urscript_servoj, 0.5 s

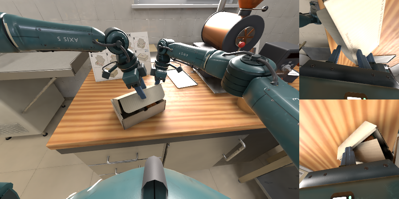R joints 94 3 -98 42 -71 85 -53, 586 -16 85, -8 18 -98, -100 -4 8, 0. L joints 116 30 -111 100 -66 60 -26, 472 39 157, 11 -32 -94, 99 4 11, 49. Torso joints 390. Base. Head 2 42. Camera 109 1 440, 74 2 -67, 3 -100 0
servoj([1.6349, 0.0515, -1.7108, 0.7405, -1.2349, 1.4826, -0.9311]) # right
rq_move(255) # right
servoj([2.0244, 0.5183, -1.9321, 1.7375, -1.1489, 1.0451, -0.4502]) # left
rq_move(142) # left
set_torso([0.390])
set_base([0.000, 0.000, 0.0000])
set_head([0.0312, 0.7416])

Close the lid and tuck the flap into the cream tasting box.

servoj([1.6025, 0.0304, -1.7240, 0.7259, -1.2385, 1.4683, -0.9336]) # right
servoj([2.1145, 0.5421, -2.0759, 2.0035, -1.6066, 0.8096, -0.1116]) # left
rq_move(144) # left
set_torso([0.388])
set_base([0.000, 0.000, -0.0004])
